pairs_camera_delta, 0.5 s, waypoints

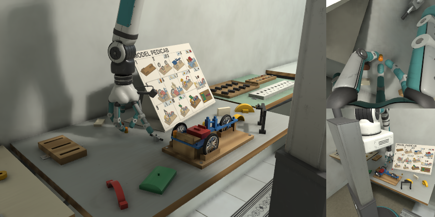R -129 58 972, 0 95 32, -86 17 -48, 24, tips 0 -20 146, 111 -36 131, 12 16 146, -11 16 146, -113 -37 129. Base. Camera 388, 0 -95 -31

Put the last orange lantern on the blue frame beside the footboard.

position x=+0 y=+5 z=+2 rotation rx=+0.0 ry=+0.0 rz=+0.1 grip=-3 thumb thumb_x=+0 thumb_y=+3 thumb_z=+0 index index_x=+1 index_y=+0 index_z=-1 middle middle_x=-1 middle_y=-3 middle_z=+0 ring ring_x=+1 ring_y=-2 ring_z=+0 little little_x=+0 little_y=+0 little_z=+0 | base forward=+0 left=+0 turn_left=+0.0
